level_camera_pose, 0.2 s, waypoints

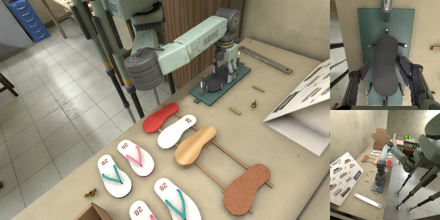R 163 594 682, 1 100 0, 67 0 -75, 75. Base. Camera 632, -13 76 64, 99 17 0
R541649421501600500567500425075 B500500500

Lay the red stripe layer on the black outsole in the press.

R540643419501600500567500425075
